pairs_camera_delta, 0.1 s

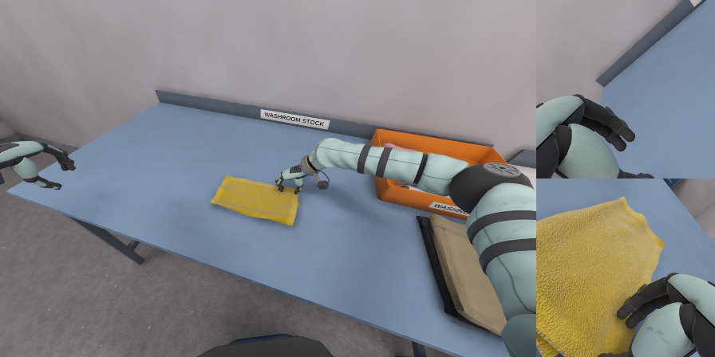R 73 41 623, 1 70 72, -96 -20 21, 37, tips 13 14 104, 18 64 105, 4 64 105. L -444 -7 384, -4 55 83, 8 83 -55, 36, tips 13 -15 105, 17 -63 105, 3 -63 105. Base. Head -6 34. Camera 1296, 2 -69 -73

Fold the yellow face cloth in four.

R: position x=+0 y=+3 z=+3 grip=+1 thumb thumb_x=+0 thumb_y=+0 thumb_z=+0 index index_x=+0 index_y=+0 index_z=+0 middle middle_x=+0 middle_y=+0 middle_z=+0 | L: position x=+0 y=+0 z=+0 grip=+1 thumb thumb_x=+0 thumb_y=+0 thumb_z=+1 index index_x=+0 index_y=+0 index_z=+0 middle middle_x=+0 middle_y=+0 middle_z=+0 | base forward=+0 left=+0 turn_left=+0.0
